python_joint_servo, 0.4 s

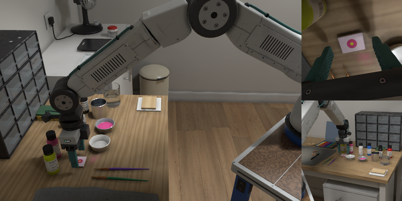R joints -50 55 72 0 53 5, 712 542 783, 0 0 -100, 71 -71 0, 67. Camera 66 821 1407, 62 -57 -53, -68 -74 0
arm.servo_j([-0.877, 0.962, 1.254, -0.004, 0.926, 0.095])
arm.gripper.move(0.067)

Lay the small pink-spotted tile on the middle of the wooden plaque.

arm.servo_j([-0.877, 0.984, 1.259, -0.004, 0.899, 0.096])
